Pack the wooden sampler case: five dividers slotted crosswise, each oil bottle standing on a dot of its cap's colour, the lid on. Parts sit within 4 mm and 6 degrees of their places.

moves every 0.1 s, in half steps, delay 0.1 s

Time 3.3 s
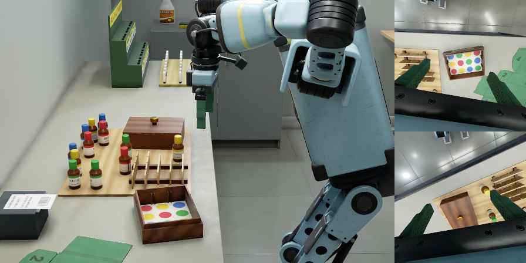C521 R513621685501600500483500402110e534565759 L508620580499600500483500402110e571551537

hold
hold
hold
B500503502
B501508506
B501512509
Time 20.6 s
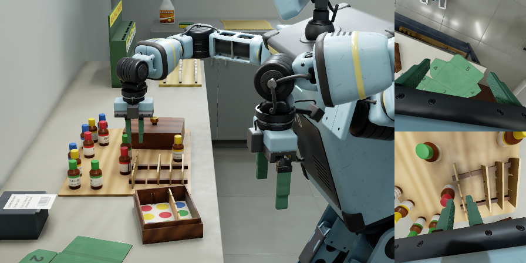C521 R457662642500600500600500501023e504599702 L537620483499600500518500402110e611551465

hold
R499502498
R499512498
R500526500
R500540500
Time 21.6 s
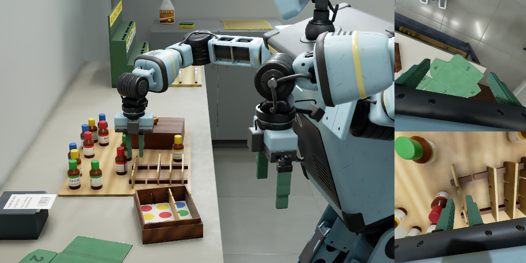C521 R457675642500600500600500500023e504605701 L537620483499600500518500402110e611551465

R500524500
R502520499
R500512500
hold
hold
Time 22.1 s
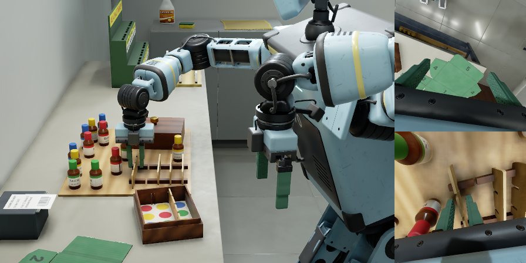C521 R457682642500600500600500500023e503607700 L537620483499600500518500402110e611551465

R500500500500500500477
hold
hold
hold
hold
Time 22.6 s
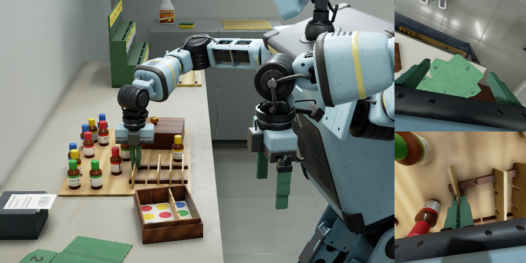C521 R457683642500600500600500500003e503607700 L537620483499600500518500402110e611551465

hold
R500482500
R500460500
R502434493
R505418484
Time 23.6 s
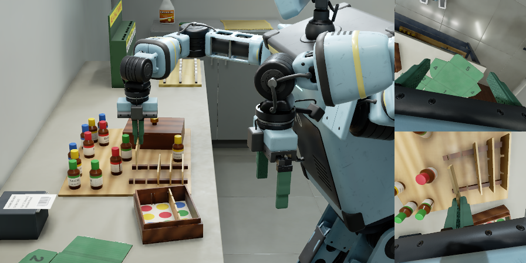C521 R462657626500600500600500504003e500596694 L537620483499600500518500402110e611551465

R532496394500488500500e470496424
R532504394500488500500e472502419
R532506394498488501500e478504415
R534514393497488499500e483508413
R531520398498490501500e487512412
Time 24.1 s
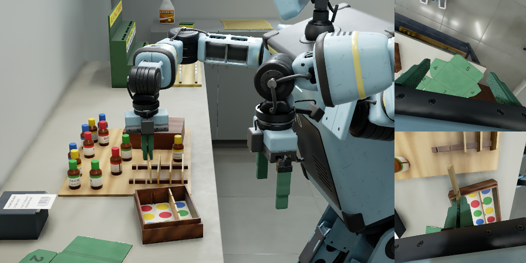C521 R471657596500600500599500516003e492596672 L537620483499600500518500402110e611551465

R527536412500492500500e491520419
R522544428e496524434
R513540456498498501500
R505534482
R501518496
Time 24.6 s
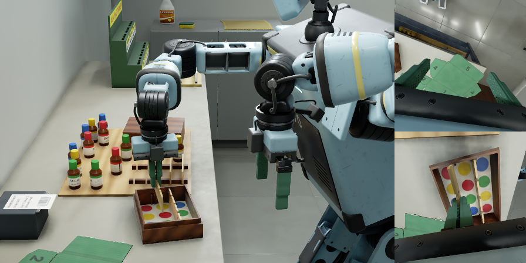C521 R477667577501600500598500521003e490601653 L537620483499600500518500402110e611552465

hold
R500500500
hold
R499502503
R498508501
R498514501
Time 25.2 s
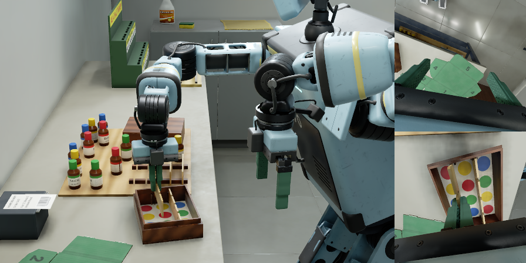C521 R476669577500600500598500521003e490602652 L537620483499600500518500402110e611552465

R500516500
R500518500
R500520500
R500520500
R500516500
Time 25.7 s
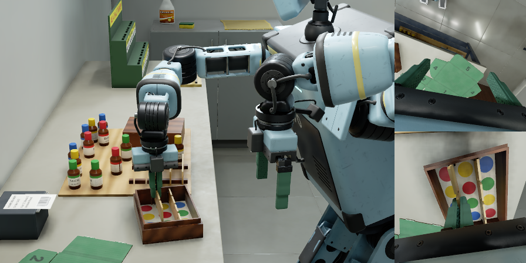C521 R476674577500600500598500521003e490605652 L537620483499600500518500402110e611552465

R500514500
hold
hold
R500506500
hold
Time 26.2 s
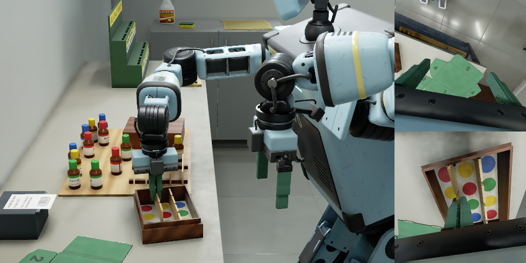C521 R476675577501600498598500521003e490607652 L537620483499600500518500402110e611552465

hold
R500502500
R500498500
hold
hold
R503502501502500499500
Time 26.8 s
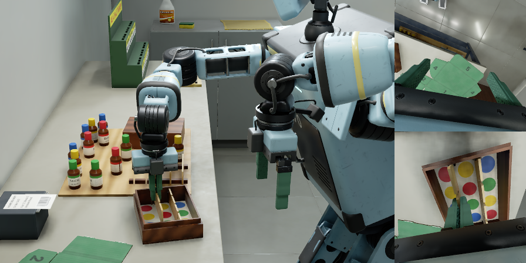C521 R476675577501600499598500521003e490606652 L537620483499600500518500402110e611552465

hold
R503506501
R500508500
hold
hold
R498502501
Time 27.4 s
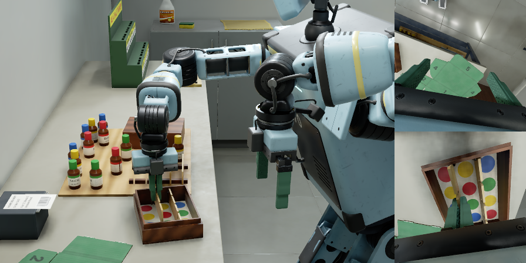C521 R476675577501600498598499521003e490607652 L537620483499600500518500402110e611552465

R498498501
hold
hold
R500502500
hold
R503502501
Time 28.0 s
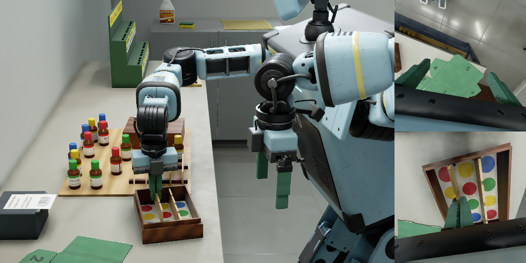C521 R476675577501600499598499521003e490606651 L537620483499600500518500402110e611552465

hold
R503502501
R503504501
R500506500
R497506499
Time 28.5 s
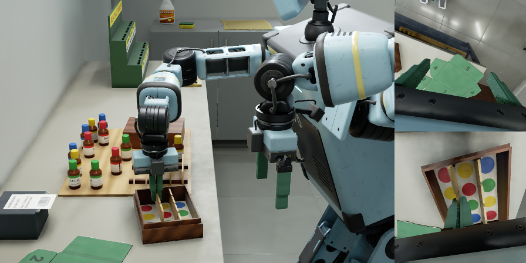C521 R477675577501600500598499521003e490606652 L537620483499600500518500402110e611552465

hold
hold
hold
R500508500
R500518500
R500524500e501506496
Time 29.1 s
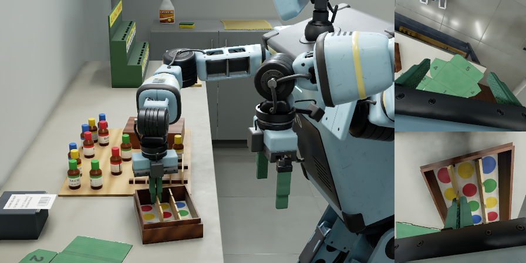C521 R476677577501600500598499521003e490607651 L537620483499600500518500402110e611552465

R500524500
R500522500
R500520500
hold
hold
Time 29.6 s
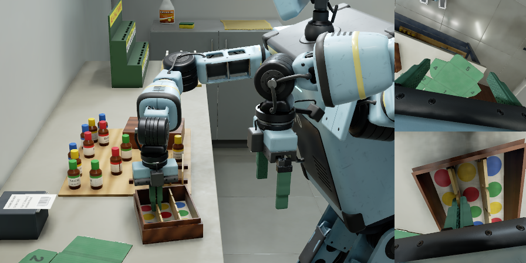C521 R476683577501600500598499521003e491610650 L537620483499600500518500402110e611552465

R500502500
hold
R500502500500500500514
hold
hold
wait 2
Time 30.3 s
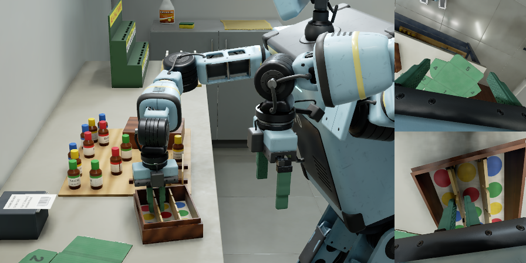C521 R476683577501600500598499521017e491610650 L537620483499600500518500402110e611552465

hold
R500482500
R501462502500500500506
R500438506
R500422515
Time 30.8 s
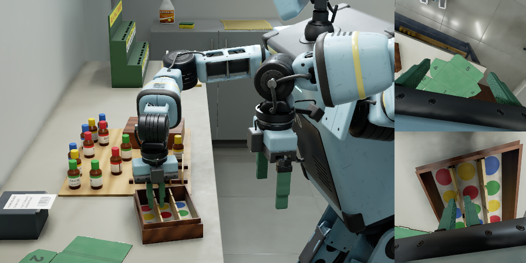C521 R476679577501600500598499521018e490608651 L537620483499600500518500402110e611552465

R498420540500502500500e499450544
R497432570500506500500
R498454593500510500500
R497478606502512499500
R497490610502514499500e521490600
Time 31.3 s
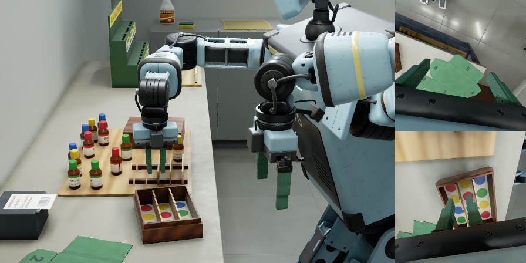C521 R476661591500600500599500517023e491598667 L537620483499600500518500402110e611551465

R496498608500514500500e529492600
R496502608500514500500e537498597
R496502608502514499500e541502592
R496508602502510499500e542504581
R496508587500506500500
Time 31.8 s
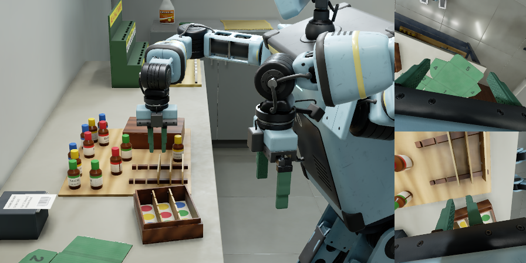C521 R475660622500600500600500504023e500597694 L537620483499600500518500402110e611551465

R496508562
R499512536
R498508515502500499500
hold
hold
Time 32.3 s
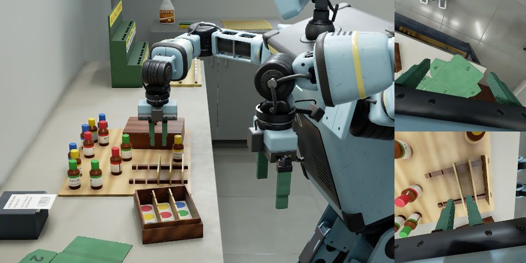C521 R475662637500600500600500501023e507598705 L537620483499600500518500402110e611551465

hold
R500512500
R500526500
R500540500
R502546499
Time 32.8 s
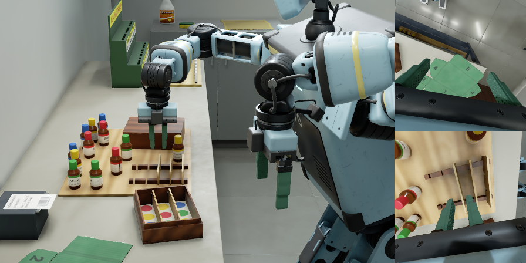C521 R475665637500600501600500501023e507599705 L537620483499600500518500402110e611551465

R502550499
R500550500
R500542500e496512495
R500532500
R500526500
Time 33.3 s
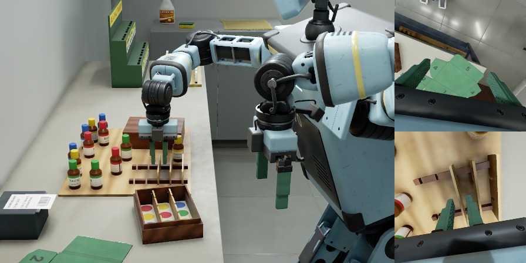C521 R475678636500600501600500501023e506605704 L537620483499600500518500402110e611551465

R500522500
R500512500
hold
hold
R500500500500500500477
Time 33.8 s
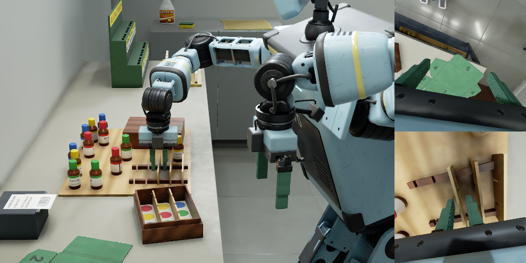C521 R475682636500600501600500501023e506607703 L537620483499600500518500402110e611551465

hold
hold
hold
hold
hold
R500484500
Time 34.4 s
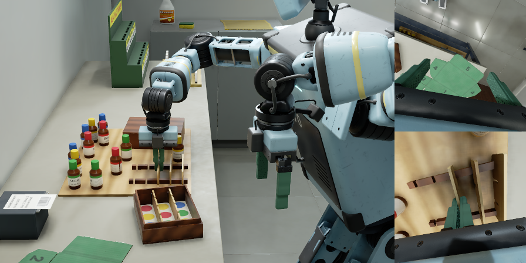C521 R475682636500600501600500501003e506607703 L537620483499600500518500402110e611551465

R500466500
R501444496
R502426487500502500500
R504418467500510500500e489462485
R509424447499518498500e477462465
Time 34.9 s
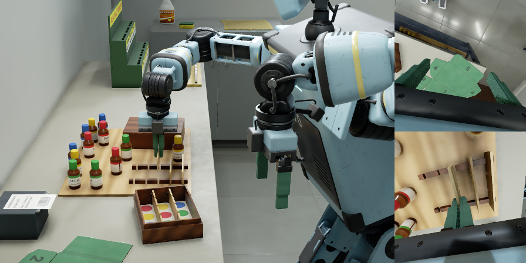C521 R475668634500600500600500499003e506602704 L537620483499600500518500402110e611551465

R509444436501526497500
R509464436502532499500
R509476441500534500500
R510488445498536501500
R508494445498536501500
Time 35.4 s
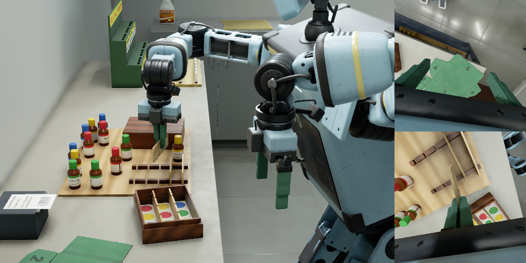C521 R478656618501600501596500472003e499595692 L537620483499600500518500402110e611551465

R507496443500536500500
R507498443500536500500e482490449
R508500445500536500500
R508500445500534500500
R510502445500534500500
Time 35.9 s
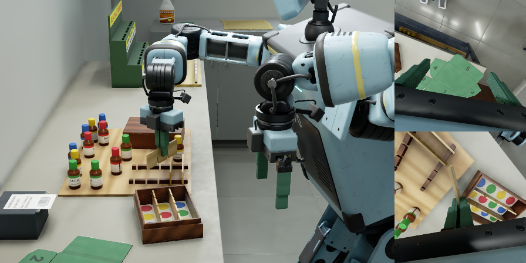C521 R480656602500600501581500441003e494594679 L537620483499600500518500402110e611551465

R510502445498536501500
R508502445498536501500
R508504445500536500500
R508504445500536500500
R508506445500536500500e498496446
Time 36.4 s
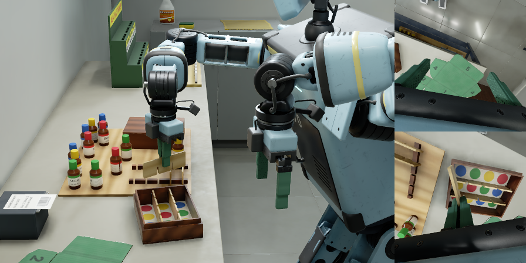C521 R482657587500600501556500417003e491595664 L537620483499600500518500402110e611551465

R509508443500534500500
R509512436498534501500
R511522429498534501500
R510530430500526500500
R508538439500516500500
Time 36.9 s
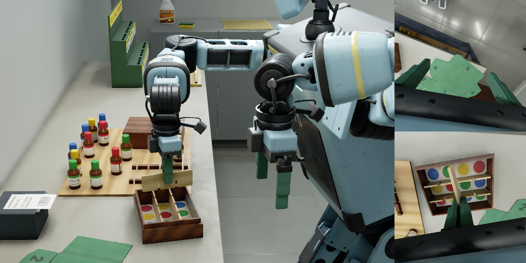C521 R485660569500600501527500404003e491596647 L537620483499600500518500402110e611551465

R505538463
R502532485
R501518496
R500506500500500500500e501494496
Re499492498
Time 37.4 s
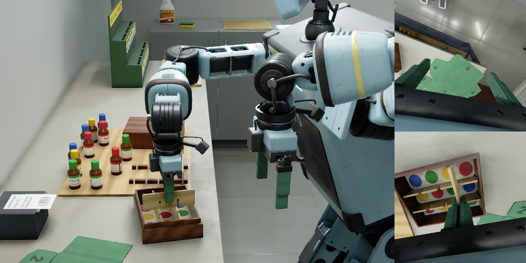C521 R485668562501600500522500402003e492602638 L537620483499600500518500402110e611551465

hold
hold
R499506498
R501516496
R501522497
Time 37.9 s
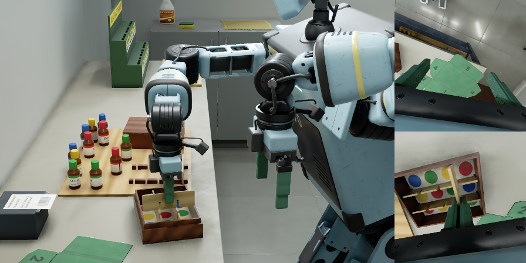C521 R485669562501600501522500402003e492601637 L537620483499600500518500402110e611551465

R500522500
R500522500500502500500
R500522500
R500524500500500500500
R500528500
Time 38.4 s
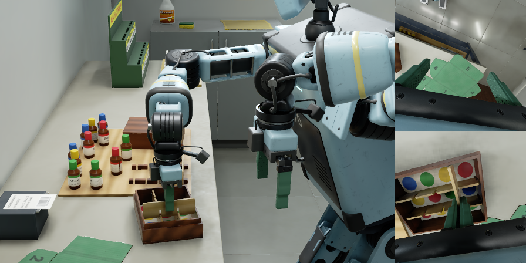C521 R485674562500600500521500402003e492604637 L537620483499600500518500402110e611551465

R500530500
R500532500
R501532502
R500532500
R500530500
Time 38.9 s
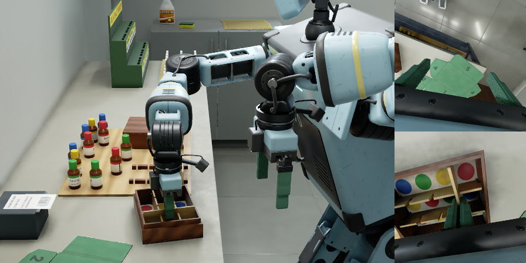C521 R486680562501600500521500402003e493608636 L537620483499600500518500402110e611551465

R501526502
R501520502
hold
R500506500
R500500500
R501498502
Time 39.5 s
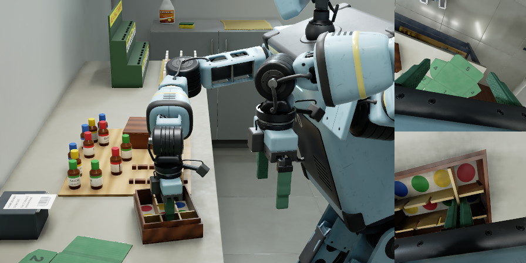C521 R486683562500600500521500402003e493610636 L537620483499600500518500402110e611551465

hold
R500498500
hold
R500500500500500500514
R500500500
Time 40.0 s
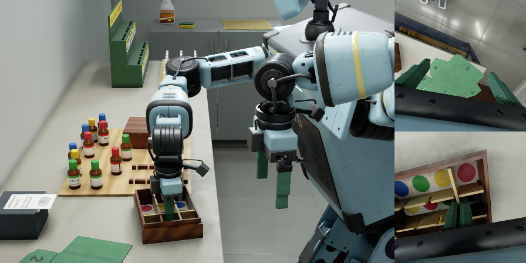C521 R486683562500600501521500402003e493610636 L537620483499600500518500402110e611551465

hold
hold
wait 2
R500484500e498484501
R500466500500500500506e497474503
R499444504e495466510
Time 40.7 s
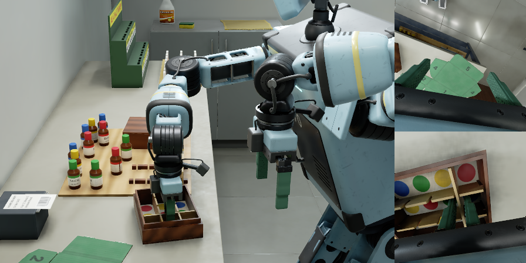C521 R486681562500600500521500402017e493608636 L537620483499600500518500402110e611551465

R500428515e494460521
R498426540500494500500e491456545
R499436563500484500500
R497458572502476499500
R498474568500468500500
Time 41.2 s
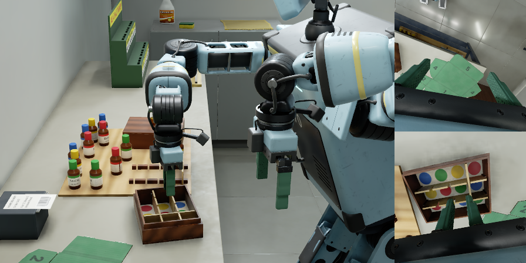C521 R485664570500600500527500404023e491598646 L537620483499600500518500402110e611551465

R500488559499464498500
R498494553502464499500
R497496549502464499500
R498498549500464500500e504492547
R499500551500464500500
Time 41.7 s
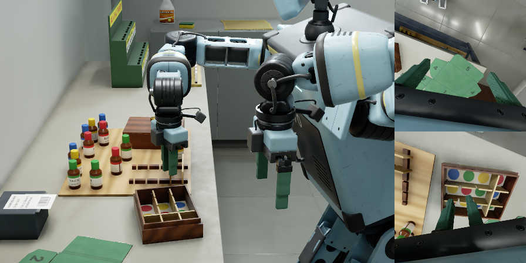C521 R485660586500600500557500417023e490596662 L537620483499600500518500402110e611551465

R499500551500464500500
R498500549500466500500
R498502549502466499500
R497502551502464499500
R499500551500464500500
